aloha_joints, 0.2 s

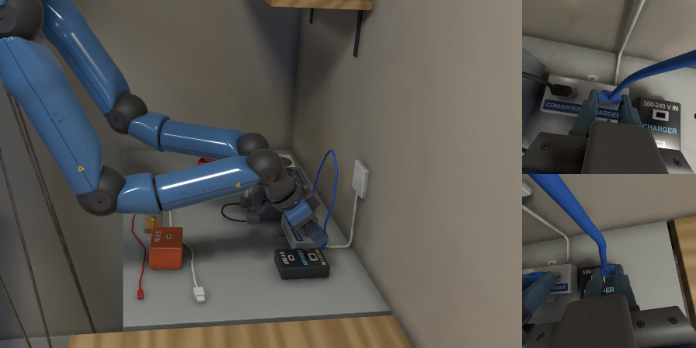R joints 2 18 88 9 -68 -5, 678 -207 110, 62 12 -78, 7 -99 -9, 19. L joints -31 33 59 -21 -60 36, 686 -63 80, 61 0 -79, 0 -100 0, 33. Torso joints 705. Base. Camera 274 -1398 782, 20 90 -39, 98 -19 7
[-0.537, 0.571, 1.030, -0.371, -1.047, 0.633, 0.35, 0.038, 0.308, 1.534, 0.152, -1.180, -0.089, 0.20, 0.705, 0.000, 0.000, 0.000]

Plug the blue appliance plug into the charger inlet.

[-0.538, 0.573, 0.997, -0.379, -1.019, 0.646, 0.00, 0.037, 0.308, 1.534, 0.151, -1.179, -0.089, 0.00, 0.705, 0.000, 0.000, 0.000]
